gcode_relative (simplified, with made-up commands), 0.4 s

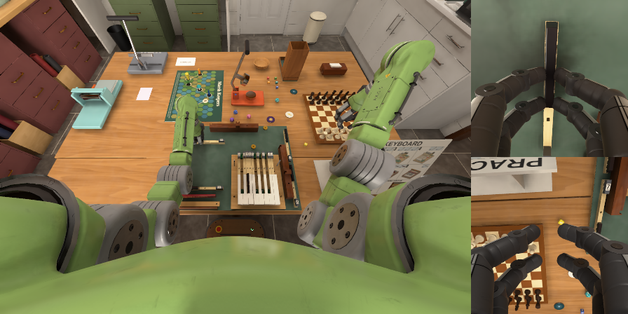R 504 -441 1063, 0 0 -100, 1 100 0, 17, tips 18 -17 146, 18 17 147, -18 16 147, -18 -16 147. L 573 201 833, 0 0 -100, 100 0 0, 5, tips 19 11 146, 18 -10 147, -18 -11 146, -18 10 147. Base. Head 0 63. Camera 97 -1 1564, 45 0 -89, 0 -100 0

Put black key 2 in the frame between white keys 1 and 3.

T1 G91 G1 X0.0 Y0.0 Z0.0 A0.0 B0.0 C0.0 S17.4
T2 G91 G1 X-0.5 Y0.1 Z5.0 A0.0 B0.1 C-0.5 S0.3
T2 M100 (thumb) 0.0 -2.3 -1.5
T2 M100 (index) 0.0 2.8 -2.3
T2 M100 (middle) 0.0 3.3 -2.2
T2 M100 (ring) 0.0 -3.0 -2.2
